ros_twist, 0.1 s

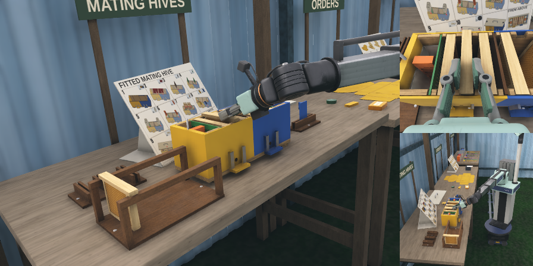R 947 -118 161, 45 -78 -45, -87 -50 0, 19. Camera 1206 748 408, -19 -93 -31, -97 23 -10

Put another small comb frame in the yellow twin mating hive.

twist: {linear: {x: 0.000, y: 0.004, z: -0.026}, angular: {x: 0.00, y: 0.00, z: 0.00}}
gripper: {position: 0.000}
